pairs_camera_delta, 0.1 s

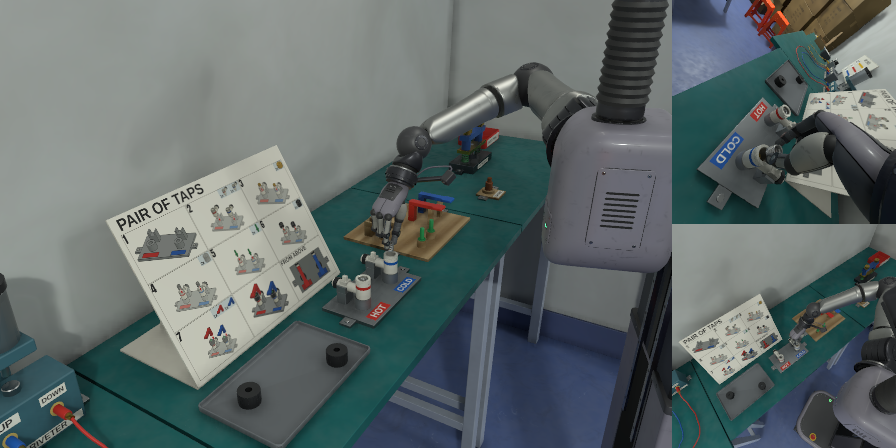R 109 35 1167, 2 91 42, -62 34 -71, 5, tips 13 28 105, 13 53 106, 5 37 57, -8 35 50. Base. Camera 639, -3 -90 -43

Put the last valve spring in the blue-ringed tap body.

position x=+0 y=+2 z=+1 grip=-5 thumb thumb_x=+1 thumb_y=+6 thumb_z=-1 index index_x=+1 index_y=-6 index_z=-2 middle middle_x=+0 middle_y=+0 middle_z=+0 ring ring_x=+0 ring_y=+0 ring_z=+0 | base forward=+0 left=+0 turn_left=+0.0
